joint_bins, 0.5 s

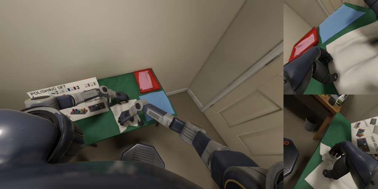R joints -10 35 -65 62 67 -60 -66, 301 172 33, -1 2 -100, -47 88 2, 58, tips 15 11 124, 21 83 126, 4 83 126, -12 84 122, -28 86 109. L joints 63 62 -119 66 -61 33 104, 471 262 15, 1 -1 -100, -54 84 -2, 44, tips 15 -17 124, 21 -76 125, 4 -76 125, -12 -77 121, -28 -79 109. Torso joints 686. Base. Head 12 56. Camera 103 17 755, 55 12 -83, 21 -98 0

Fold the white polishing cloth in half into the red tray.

130 128 128 132 127 125 130 166 128 127 128 128 128 128 128 129 128 128 129 128 128 129 128 128 128 128 128 128 128 128 119 128 128 128 128 128 128 128 128 128 128 128 128 128 128 128 128 128 128 128 128 128
